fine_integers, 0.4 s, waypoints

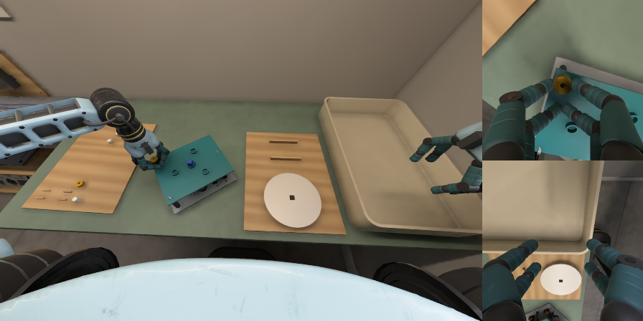R 314 -422 1038, 0 -1 -100, -100 -1 0, 63, tips 19 -40 131, 19 40 131, -19 40 131, -19 -40 131. L 403 299 896, 0 0 -100, 78 -62 0, 19, tips 19 18 131, 19 -18 131, -19 -7 128, -19 6 127. Base. Camera 122 2 1351, 55 2 -84, 4 -100 0
31414,-42167,103824,22311,-22060,94,6340,1858,-3998,13098,1857,3963,13138,-1857,3996,13068,-1857,-3984,13136,40290,29889,89592,-28292,-13650,77,1887,1900,1752,13095,1857,-1755,13136,-1857,-704,12773,-1857,635,12713,0,0,0

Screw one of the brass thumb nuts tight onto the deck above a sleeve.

31478,-42117,103851,22394,-21984,69,6419,1858,-4059,13112,1857,3976,13137,-1857,4072,13123,-1857,-4023,13136,39715,31800,89567,-31275,3041,12,387,1892,909,12812,1857,-267,12542,-1857,-601,12675,-1857,418,12628,-4,18,7
